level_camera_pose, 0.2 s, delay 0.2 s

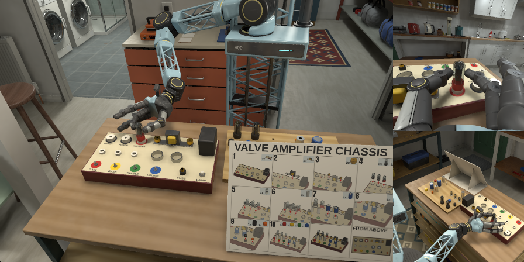R -234 592 811, -40 4 -92, -92 -1 40, 26, tips 0 -25 176, 30 95 177, 0 24 178, -30 95 176. Base. Camera 708, -3 61 79, 100 5 0
R442648453460504408408499540026t500500500i500500500m500500500r500500500 B500500500

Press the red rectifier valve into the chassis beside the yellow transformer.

R441640453460504408408499540049t500487500i500522487m500512500r500520489
